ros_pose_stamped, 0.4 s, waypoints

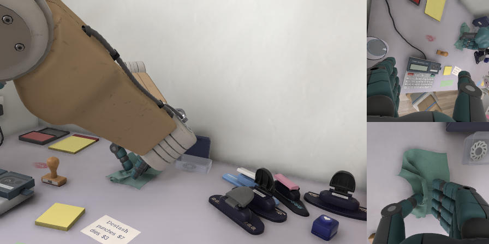R 510 -536 30, -7 -6 -100, -74 -67 9, 22, tips 0 -27 180, 43 21 183, 14 21 183, -14 21 183, -43 21 183. L 598 -119 235, -15 -40 -90, -40 -81 42, 156, tips 0 97 180, 43 -93 183, 14 -93 183, -14 -93 183, -43 -93 183. Camera -293 -282 426, 86 -43 -29, -43 -90 7
right_pose: {position: {x: 0.5104, y: -0.5357, z: 0.0301}, orientation: {x: 0.914, y: -0.403, z: -0.020, w: 0.041}}
right_gripper: {position: 0.0225}
right_thumb: {thumb_x: 0.0000, thumb_y: -0.0269, thumb_z: 0.1797}
right_index: {index_x: 0.0427, index_y: 0.0213, index_z: 0.1833}
right_middle: {middle_x: 0.0142, middle_y: 0.0213, middle_z: 0.1833}
right_ring: {ring_x: -0.0142, ring_y: 0.0213, ring_z: 0.1833}
right_little: {little_x: -0.0427, little_y: 0.0213, little_z: 0.1833}
left_pose: {position: {x: 0.5978, y: -0.1186, z: 0.2355}, orientation: {x: 0.951, y: -0.218, z: -0.028, w: 0.217}}
left_gripper: {position: 0.1564}
left_thumb: {thumb_x: 0.0000, thumb_y: 0.0966, thumb_z: 0.1802}
left_index: {index_x: 0.0427, index_y: -0.0934, index_z: 0.1834}
left_middle: {middle_x: 0.0142, middle_y: -0.0934, middle_z: 0.1834}
left_ring: {ring_x: -0.0142, ring_y: -0.0934, ring_z: 0.1834}
left_little: {little_x: -0.0427, little_y: -0.0934, little_z: 0.1834}

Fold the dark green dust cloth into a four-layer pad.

right_pose: {position: {x: 0.5126, y: -0.5335, z: 0.0267}, orientation: {x: 0.915, y: -0.403, z: -0.019, w: 0.031}}
right_gripper: {position: 0.0262}
right_thumb: {thumb_x: 0.0000, thumb_y: -0.0304, thumb_z: 0.1822}
right_index: {index_x: 0.0427, index_y: 0.0213, index_z: 0.1830}
right_middle: {middle_x: 0.0142, middle_y: 0.0213, middle_z: 0.1830}
right_ring: {ring_x: -0.0142, ring_y: 0.0217, ring_z: 0.1832}
right_little: {little_x: -0.0427, little_y: 0.0209, little_z: 0.1835}
left_pose: {position: {x: 0.5978, y: -0.1190, z: 0.2356}, orientation: {x: 0.951, y: -0.218, z: -0.028, w: 0.216}}
